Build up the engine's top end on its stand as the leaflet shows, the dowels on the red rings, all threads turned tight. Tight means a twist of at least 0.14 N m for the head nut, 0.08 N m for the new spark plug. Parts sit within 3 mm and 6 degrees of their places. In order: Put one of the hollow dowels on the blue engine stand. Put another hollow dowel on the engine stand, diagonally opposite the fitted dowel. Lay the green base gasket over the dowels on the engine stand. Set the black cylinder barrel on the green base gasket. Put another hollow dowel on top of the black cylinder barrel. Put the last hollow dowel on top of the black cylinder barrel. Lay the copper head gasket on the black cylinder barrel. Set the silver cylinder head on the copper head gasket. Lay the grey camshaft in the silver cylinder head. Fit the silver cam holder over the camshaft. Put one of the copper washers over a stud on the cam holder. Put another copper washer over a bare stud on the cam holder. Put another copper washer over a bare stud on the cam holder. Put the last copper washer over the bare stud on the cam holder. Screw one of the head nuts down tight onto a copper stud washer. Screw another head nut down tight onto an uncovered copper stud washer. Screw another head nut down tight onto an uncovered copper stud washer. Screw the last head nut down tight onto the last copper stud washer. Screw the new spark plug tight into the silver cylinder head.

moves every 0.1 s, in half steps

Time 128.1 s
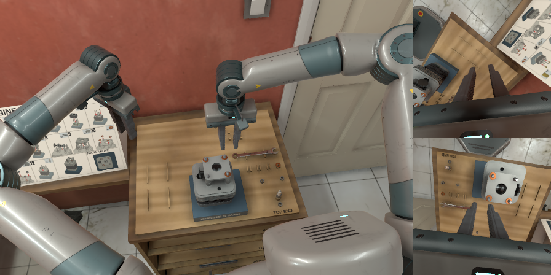C553 R505693383499600500401500488027e588604373 L430686392500600500419500559032e386629321

R633552543
R624574541
R615594537
R605608533
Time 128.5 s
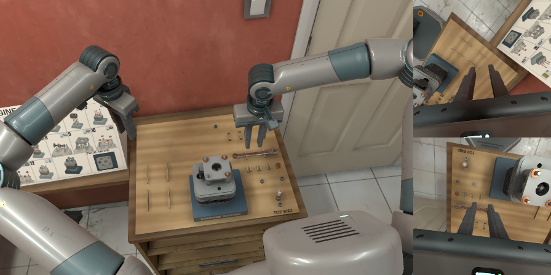C553 R525702390499600500401499487027e606610375 L430686392500600500419500559032e385629320

R598616530e569566521
R593622529e563568519
R591624529
R589624528
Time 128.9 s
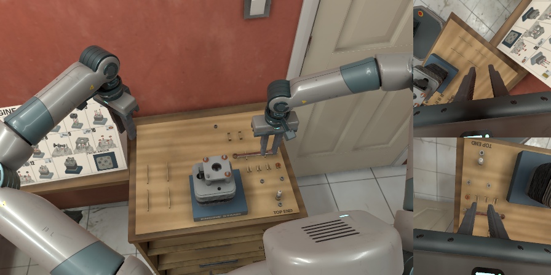C553 R541723396500600500401500487027e616620378 L430686392500600500419500559032e385629320

R580614525
R570598522
R551570514
R530542507
